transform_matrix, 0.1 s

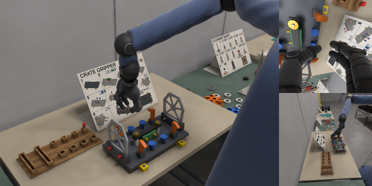R 826 -216 188, 33 -23 -92, 94 18 29, 20, tips 0 -22 177, 15 21 178, -15 21 178. Base. Camera -64 493 919, 65 -57 -50, -65 -76 1
matrix: -0.099 0.939 0.329 0.826 0.955 0.182 -0.233 -0.216 -0.279 0.291 -0.915 0.188; gripper: 0.020; thumb: 0.000 -0.022 0.177; index: 0.015 0.021 0.178; middle: -0.015 0.021 0.178
base: 0.000 0.000 0.000

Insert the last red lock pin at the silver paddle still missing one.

matrix: -0.215 0.859 0.465 0.877 0.875 0.381 -0.300 -0.176 -0.435 0.342 -0.833 0.186
